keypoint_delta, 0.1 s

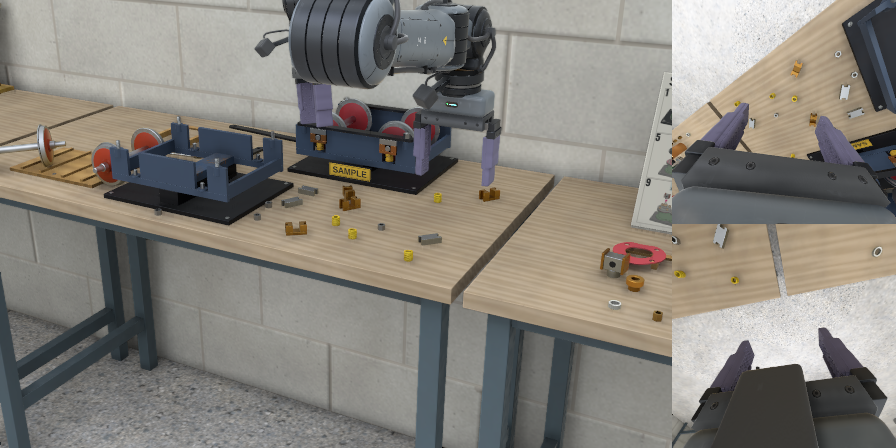R 176 428 1215, 0 100 0, 88 0 -48, 94. L -38 427 1497, 8 98 -20, -31 21 93, 94. Base. Camera 638, 0 39 92, 100 0 0

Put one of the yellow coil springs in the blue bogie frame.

R500500500499499500499500500 L521498491505494523477513512
